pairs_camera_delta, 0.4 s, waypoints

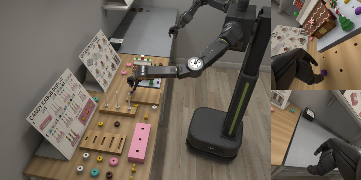R 302 -429 1853, 1 79 61, -78 -37 50, 20, tips 13 17 105, 13 62 106, 5 36 62, -8 34 56, -18 33 50. L -16 -14 1491, -23 81 54, 31 59 -75, 15, tips 12 -20 105, 13 -59 105, 6 -36 62, -8 -34 55, -18 -33 50. Base. Camera 969, -1 -79 -62

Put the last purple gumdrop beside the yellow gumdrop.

R: position x=+0 y=+0 z=+0 grip=+1 thumb thumb_x=+0 thumb_y=+0 thumb_z=+0 middle middle_x=+0 middle_y=+0 middle_z=+0 ring ring_x=+0 ring_y=+0 ring_z=+0 little little_x=-1 little_y=+0 little_z=+0 | L: position x=-7 y=+23 z=+16 rotation rx=-0.4 ry=-0.8 rz=+0.2 grip=+1 thumb thumb_x=+0 thumb_y=+0 thumb_z=+0 index index_x=+0 index_y=+0 index_z=+0 middle middle_x=+0 middle_y=+0 middle_z=-1 ring ring_x=+0 ring_y=+1 ring_z=-1 little little_x=+0 little_y=+0 little_z=+0 | base forward=+0 left=+0 turn_left=+0.0
